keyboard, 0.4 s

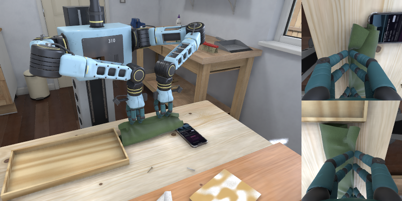R -61 503 763, 0 100 0, -41 0 91, 0, tips 19 -2 130, 19 12 131, -19 8 133, -19 -6 131. L 63 504 817, 0 100 0, 41 0 -91, 0, tips 18 1 131, 19 -15 131, -19 -13 130, -19 2 130. Base. Camera 561, 1 47 88, 100 -1 0

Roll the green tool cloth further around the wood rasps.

R> a9 f25 w18 L> a8 f25 w18
